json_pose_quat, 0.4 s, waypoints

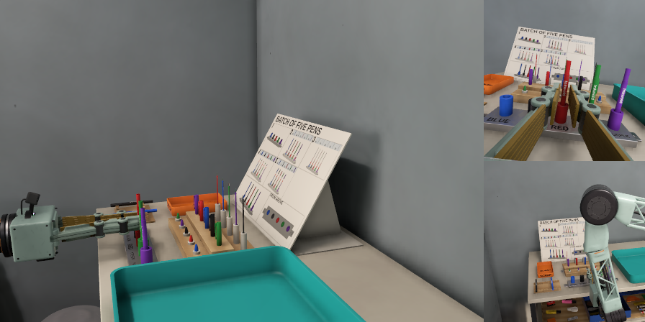R 575 -483 874, 1 -100 0, -100 -1 0, 19. Camera -449 -431 1223, 94 -28 -21, -29 -96 -1
{"arm": {"position": [0.575, -0.483, 0.874], "rotation": [0.497, 0.503, -0.496, 0.503], "gripper": 0.019}}

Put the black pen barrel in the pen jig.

{"arm": {"position": [0.586, -0.459, 0.887], "rotation": [0.482, 0.517, -0.510, 0.490]}}
